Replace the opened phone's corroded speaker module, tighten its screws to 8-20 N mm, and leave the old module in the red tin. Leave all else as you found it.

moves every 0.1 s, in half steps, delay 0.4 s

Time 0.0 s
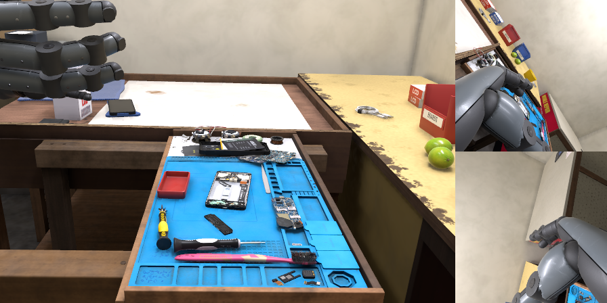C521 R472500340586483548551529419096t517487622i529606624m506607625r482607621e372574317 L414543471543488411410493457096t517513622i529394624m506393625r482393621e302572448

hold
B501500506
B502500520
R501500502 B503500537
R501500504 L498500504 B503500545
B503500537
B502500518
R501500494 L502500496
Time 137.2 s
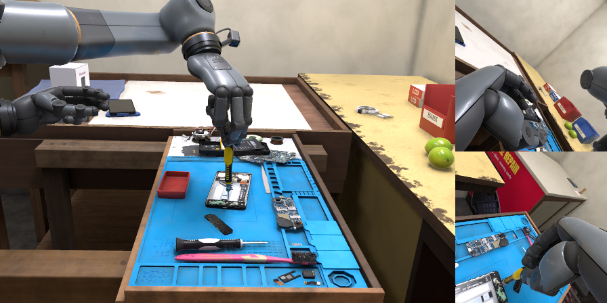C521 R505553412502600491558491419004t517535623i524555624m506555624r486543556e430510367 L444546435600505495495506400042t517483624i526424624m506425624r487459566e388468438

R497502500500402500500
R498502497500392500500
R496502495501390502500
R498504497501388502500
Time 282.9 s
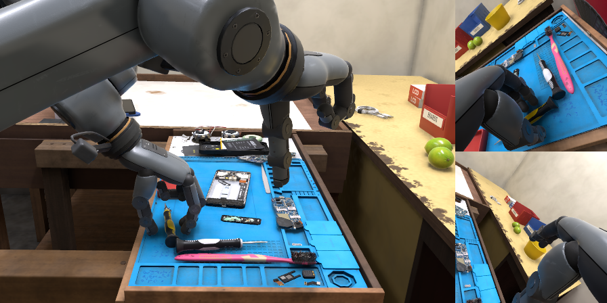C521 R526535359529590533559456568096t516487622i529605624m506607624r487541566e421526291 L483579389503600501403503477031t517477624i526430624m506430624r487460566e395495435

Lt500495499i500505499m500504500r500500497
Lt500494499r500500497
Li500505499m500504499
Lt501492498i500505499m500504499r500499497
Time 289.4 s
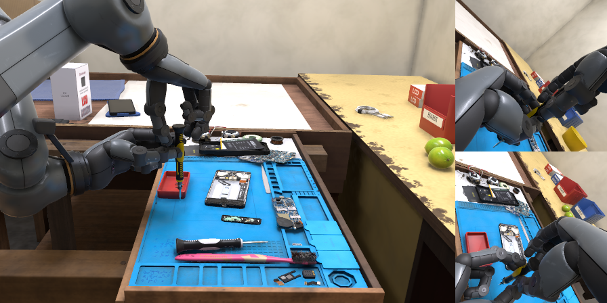C521 R485550403504600503572495569029t517524623i526570625m506569624r487540567e429529307 L483555405600500495495507400009t518464622i525438625m506439623r486458556e395502430

Rt500503500i500495500m500495500
Rt500504500i500495500m500495500
Rt500504500i499495500m500495500
Rt500504500i499494500m500495500
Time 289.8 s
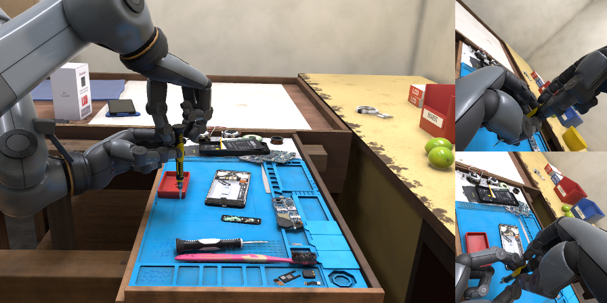C521 R486549403504600503572495569018t517529623i525564625m506563625r487540567e429528307 L483555405600500495495507400009t517464622i525438625m506438623r486458556e395502430

Rt500499500i499493499m500495500
Ri499491499m500495500
Rt501510497i499492497m500497498r500500499
Rt503526491i499485494m500491494r500500497
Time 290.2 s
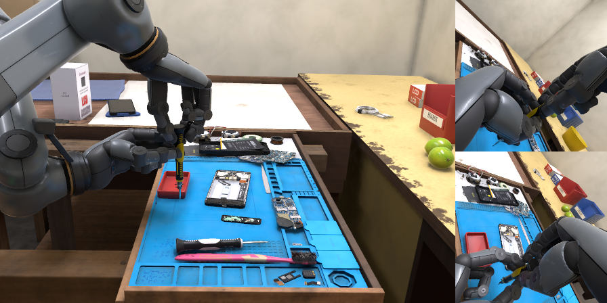C521 R486549403504600503572495569010t517532624i525560626m506557625r487540567e429528307 L483555405600500495495507400009t517464622i525438625m506439623r486458556e395502430

Rt505538482i498479489m500486490
Rt505538481i498476488m500484490r500500497
Ri498474488m500483490r500500497
Rt505533483i498471487m500489494r500500497 Lt499487496m500503499
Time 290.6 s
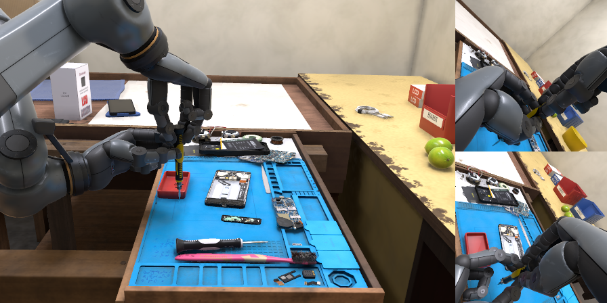C521 R486549404504600504572495569007t517532623i524558626m506553624r487540566e429528307 L483555404600500495495507400009t517464622i525439625m506439623r486458556e395502430

Ri498471486m500492495r500500497
Ri498471486m500494497r500500497
hold
Rr500501497 Lt500493497i500505498
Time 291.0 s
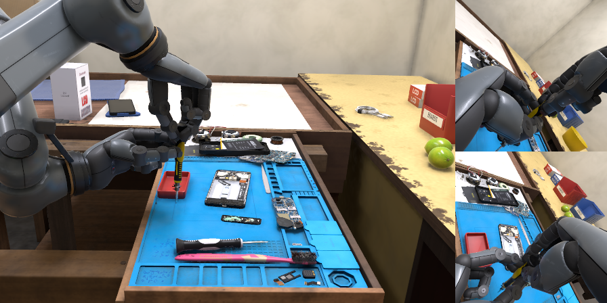C521 R486549404504600504573495569000t516539622i525560626m506546620r487541562e429528307 L483555405600500496496506400007t518464622i525438625m506441622r486458556e395502430

Lt500498499i500502499m500501500
Rt507533482 Lt500501500i500499500m500499500
Rr500501499 Lt500501500i500498500m500498500
Ri498470485m500495497 Lt500501500i500497500m500497500
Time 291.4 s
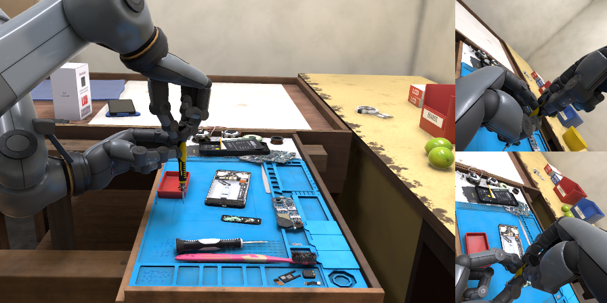C521 R486549404504600504572495569000t516539622i525560626m506546620r487541558e429528307 L483555404600500495495506400007t518463622i525438625m506441622r486458556e395502430

Lt500502500i500496500m500497500
Rr500501500 Lt499507500i501492500m500494500r500501502
Lt499516501i501485500m500488501r500501505
Rm500495498 Lt499516501i502482500m500488501r500503506
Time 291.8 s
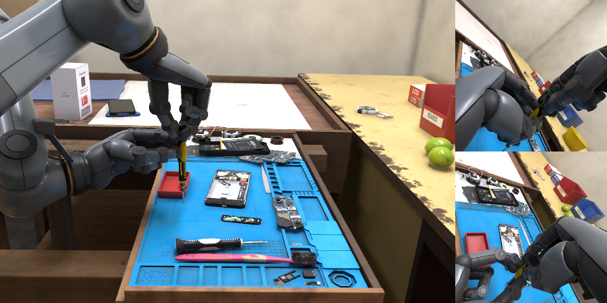C521 R486549404504600504572495569000t516539622i525560626m506546620r487542557e429528307 L483555404600500495495507400010t518465622i525438624m506439622r486458556e395502430

Li502481501m500491502r500502506
Rt507534482i497468484m500493497 Li502482501r500501505
Ri497467484 Li502483502r500499504
Li502482501m500499500
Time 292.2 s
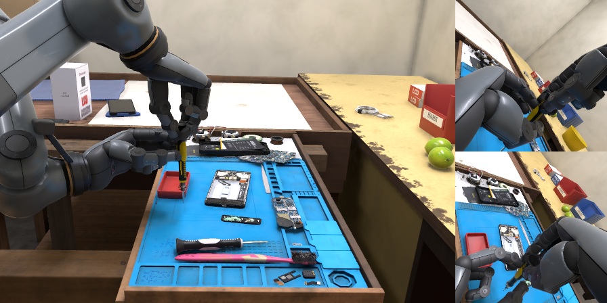C521 R486549404504600504572495569000t516539622i525560626m506546621r486543557e429528307 L483555404600500495495507400030t517477623i525433623m506428623r487459560e395502430

Ri497465484 Li502483501r500500502
L503498508500500500500i502483501
Ri497464482m500492496 L503498508i502483501
Rt507535481i497463482m500492497
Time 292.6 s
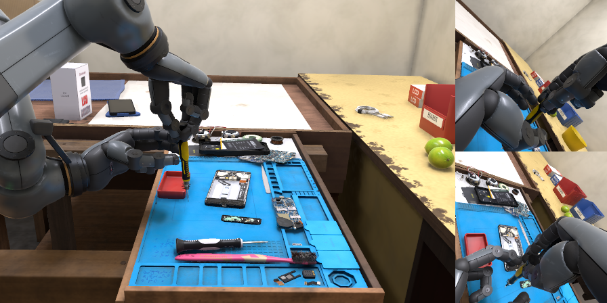C521 R486549404504600504572494569000t517540622i525561627m506547621r486543557e429528307 L483555404600500495495507400040t517482623i526427623m506424625r487460566e395502430

hold
Li502483501
Rm500492496
Rt507536480
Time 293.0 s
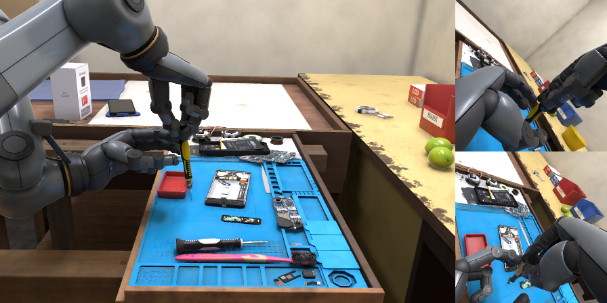C521 R486549404504600504572494569000t517540622i525561627m506546622r486543557e429529307 L483555404600500495495507400042t517483623i526425624m506424624r487460567e395502430

hold
R495500494499500506500
R494498492503500510500
R495496491504500512500i497463483
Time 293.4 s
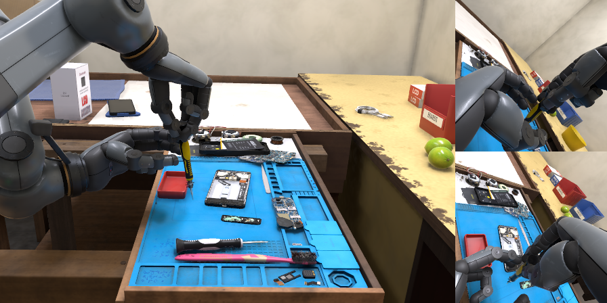C521 R486549404504600504572494569000t517540623i525561627m506546622r486543557e429529307 L483555404600500495495507400042t517483623i526424624m506424624r487460567e395502430

R495494491504498512500m500492496 L506500508i502483501
R493492491506498513500t507534481
R492492493506498511500i497457479
R496494498503500508500t506529486i497465485m500498500r500500499 Li499509500
Rt505525488i498469487m500501501 Li499515499
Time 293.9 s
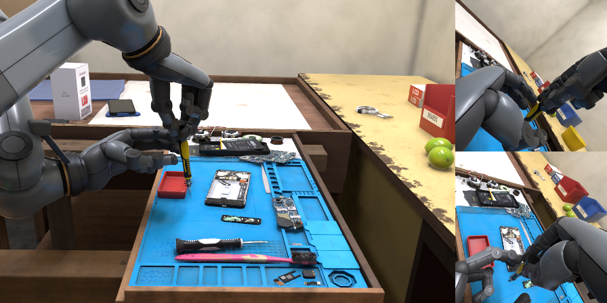C521 R485548404498600507573496568000t517542622i525564628m506546623r486543557e429528307 L483554404600499495495507400042t517483623i526424624m506424624r487460567e395501430

Rt505525489i498470488m500493495 Li499514499
Rt505527488i497469487m500494496
R500500500
hold
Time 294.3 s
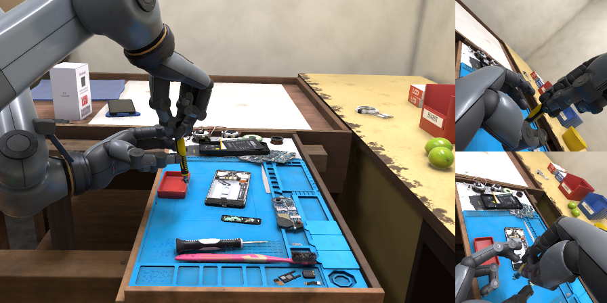C521 R484547402491599511573499568000t517540623i525560627m506544622r486543556e429528306 L483555405600500495495507400047t517483623i527414626m506424624r487460567e395502430

hold
hold
hold
hold
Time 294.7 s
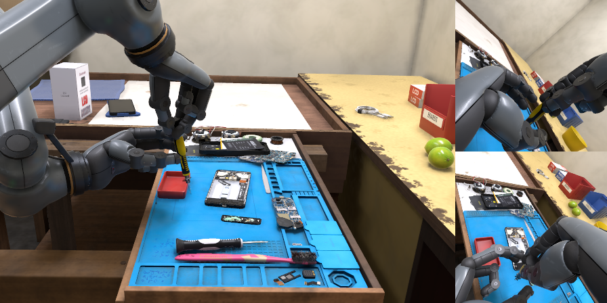C521 R484547403491599510573500568000t517539624i525559627m506542621r486543556e429528306 L483555405600500495495507400042t517483623i526424625m506424624r487460567e395502430

hold
hold
hold
hold
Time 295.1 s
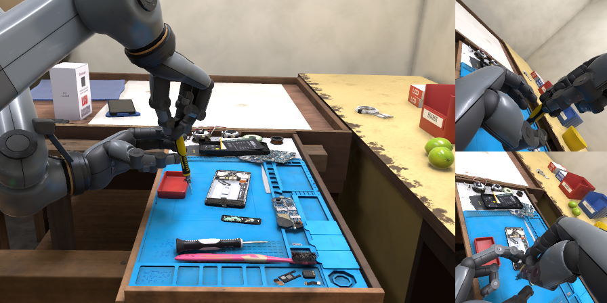C521 R484547403491599510573500568000t517539624i525559627m506542621r486543556e429528306 L483555405600500495495507400042t517483623i526424625m506424624r487460567e395501430

hold
Rm500497498r500500501
hold
hold
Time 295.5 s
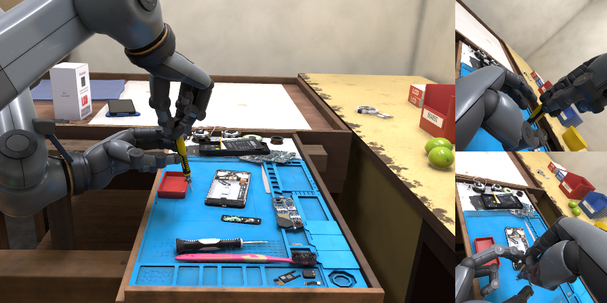C521 R484547403491599510573500568000t517539624i525559627m506541621r486543556e429528306 L483555405600500495495507400042t517483623i526424625m506424624r487460567e395502430

hold
hold
Rt504527488i498471488m500495496
Rt504528487i498470487m500497497
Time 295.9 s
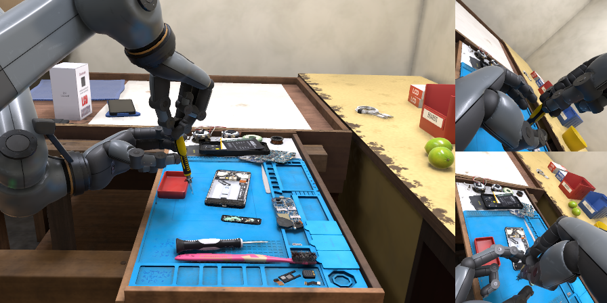C521 R484547403491599510573500568000t517539624i525559627m506541621r486543556e429528306 L483555405600500495495507400042t517483623i526424625m506424624r487460567e395502430

Rt504527488i498471488m500496497
hold
Rt504528487i498470487m500498498
Rt504527488i498471488m500496497
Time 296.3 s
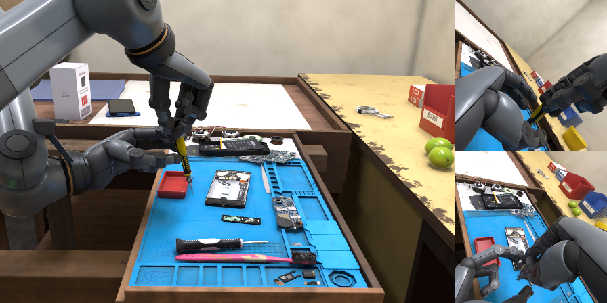C521 R484547403491599510573500568000t517539624i524559627m506541620r486543557e429528306 L483555405600500495495507400042t517483623i526424625m506424624r487460567e395502430

Rt504528487i498470487m500498498
hold
hold
hold
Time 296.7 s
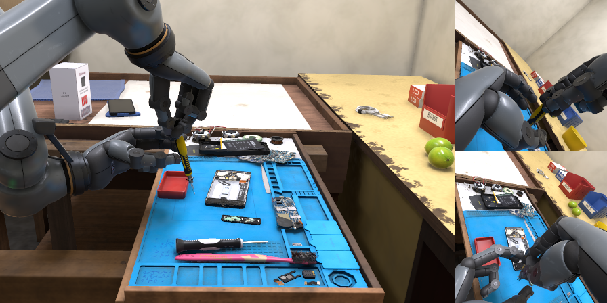C521 R484547403491599510573500568000t517539624i524559627m506541620r486543557e429528306 L483555405600500495495507400042t517483623i526424625m506424624r487460567e395502430

hold
hold
hold
hold
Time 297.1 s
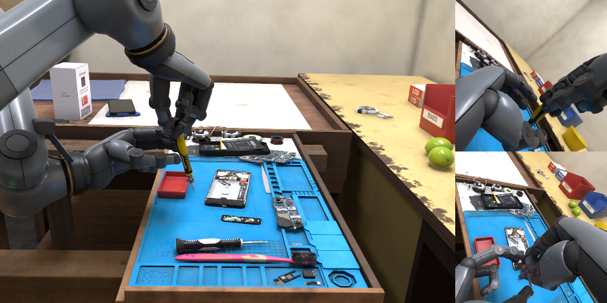C521 R484547403491599510573500568000t517539624i524559627m506541620r486543557e429528306 L483555405600500495495507400042t517483623i526424625m506424624r487460567e395502430

hold
hold
hold
hold
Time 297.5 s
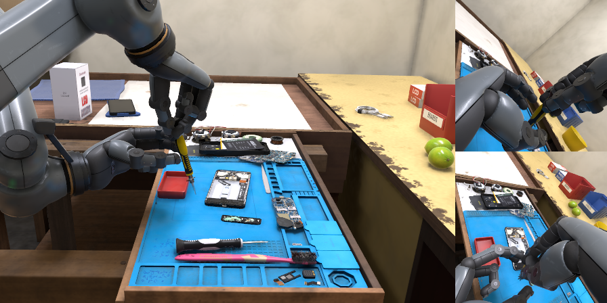C521 R484547403491599510573500568000t517539624i524559627m506541620r486543557e429528306 L483555405600500495495507400042t517483623i526424625m506424624r487460567e395502430

hold
Rt504527488m500498500
hold
hold
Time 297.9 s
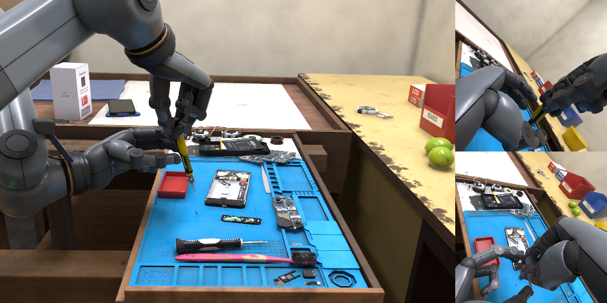C521 R484547403491599510573500568000t517539624i524559627m506541620r486543557e429528306 L483555405600500495495507400042t517483623i526424625m506424624r487460567e395502430

hold
hold
hold
hold
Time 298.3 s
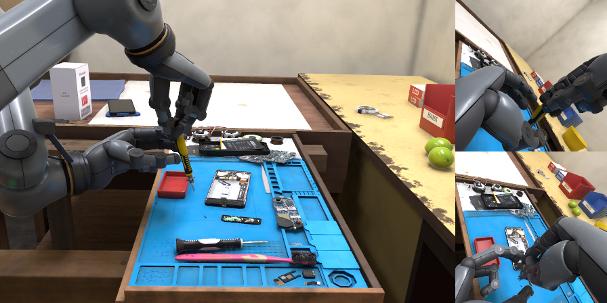C521 R484547403491599510573500568000t517539624i524559627m506541620r486543557e429528306 L483555405600500495495507400042t517483623i526424625m506424624r487460567e395502430

hold
hold
hold
hold
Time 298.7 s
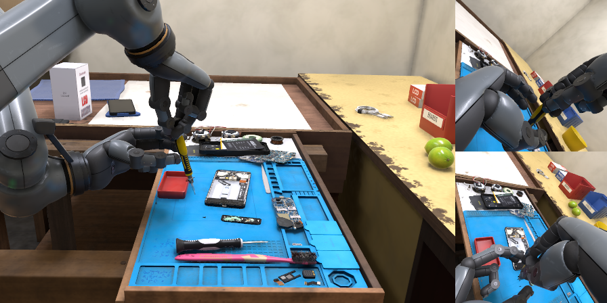C521 R484547403491599510573500568000t517539624i524559627m506541620r486543557e429528306 L483555405600500495495507400042t517483623i526424625m506424624r487460567e395502430

hold
hold
hold
hold
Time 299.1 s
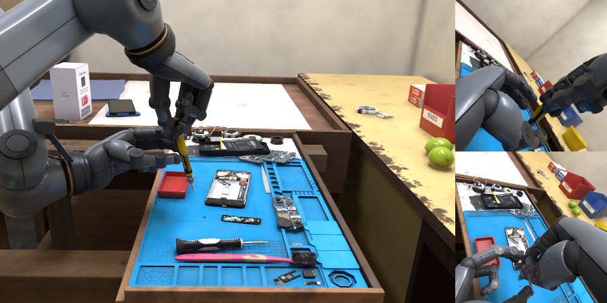C521 R484547403491599510573500568000t517539624i524559627m506540620r486543557e429528306 L483555405600500495495507400042t517483623i526424625m506424624r487460567e395502430

hold
hold
hold
hold
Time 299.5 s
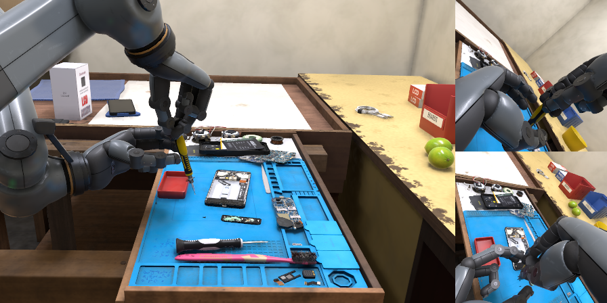C521 R484547403491599510573500568000t517539624i524559627m506540620r486543557e429528306 L483555405600500495495507400042t517483623i526424625m506424624r487460567e395502430

hold
L509496498t500497500i500504500m500504500e500508503
L515492496i500505500m500505500e499508506
Lt500497500e499504506
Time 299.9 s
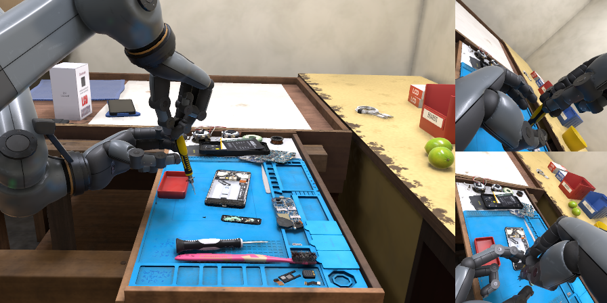C521 R484547403491599510573500568000t517539624i524559627m506540620r486543557e429528306 L483555405600500495495507400042t517483623i526424625m506424624r487460567e395502430

L502498499t500497500i500503500m500503500
Lt500497500i500502500
Lt500498500i500501500
Lt500493499i500504499m500504499r500499498
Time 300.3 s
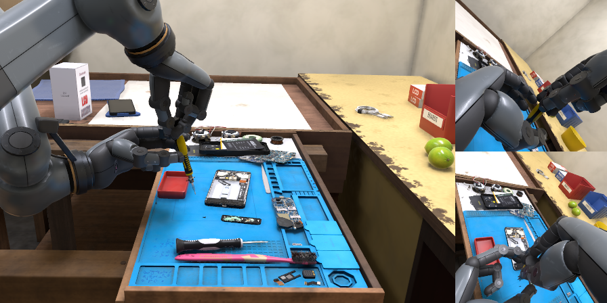C521 R484547402491599510573500568000t517539624i524559627m506540620r486543557e429528306 L485554404600500495495507400036t517480623i526427625m506428624r487460567e395503431

Lt500501500i500500501m500501500r500499500
Lt500495500i500503500m500503500r500500499
Rt503526489i498471488m500497497 Lt500502501i500499501m500498501r500500501
Li500499500
